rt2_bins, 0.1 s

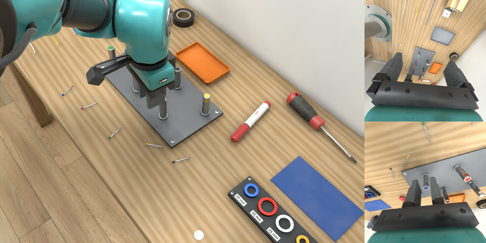R 659 27 95, 0 0 -100, 8 100 0, 24. L 674 358 296, 0 1 -100, 99 17 0, 94. Camera 408 -373 645, 38 45 -81, 79 -61 2

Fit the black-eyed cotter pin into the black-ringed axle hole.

0 122 112 126 128 128 119 191 128 128 128 128 128 128 0
